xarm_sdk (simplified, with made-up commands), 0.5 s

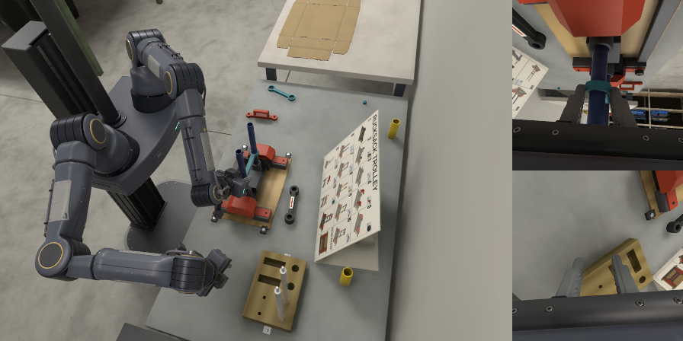R 505 -381 153, 4 38 -92, 38 85 37, 36. L 457 -57 143, 15 76 -63, -98 19 0, 32. Base. Camera 787 -667 1095, -25 54 -80, 95 30 -10
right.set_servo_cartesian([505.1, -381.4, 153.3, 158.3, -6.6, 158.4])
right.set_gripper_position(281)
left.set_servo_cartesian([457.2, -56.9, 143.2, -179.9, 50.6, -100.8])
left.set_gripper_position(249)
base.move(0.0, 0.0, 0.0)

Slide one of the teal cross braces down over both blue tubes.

right.set_servo_cartesian([505.0, -381.4, 153.2, 158.3, -6.6, 158.4])
left.set_servo_cartesian([457.4, -57.0, 91.9, -179.8, 50.5, -100.6])
left.set_gripper_position(172)
base.move(0.1, 0.1, 0.0)
